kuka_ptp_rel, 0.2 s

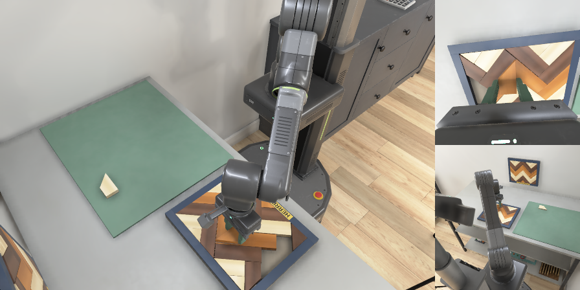R joints -37 56 62 0 62 37, 598 322 80, 0 -1 -100, 0 -100 1, 38. Torso joints 460. Base. Camera 889 605 855, -42 -52 -74, -78 63 0

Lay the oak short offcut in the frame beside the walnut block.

PTP_REL {A1 -4.37, A2 1.13, A3 -2.16, A4 -0.16, A5 0.71, A6 -11.31}
GRIP(29.2)
